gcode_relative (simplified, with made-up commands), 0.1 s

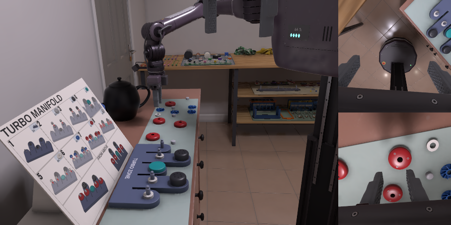R 293 -538 99, 1 0 -100, -72 -69 -1, 37. L 505 86 436, 0 0 -100, 0 -100 0, 110. Camera 861 425 475, -51 -79 -35, -83 56 -5

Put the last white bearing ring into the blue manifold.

T1 G91 G1 X-11.4 Y-18.4 Z-4.4 A0.1 B-0.1 C-3.8 S36.8
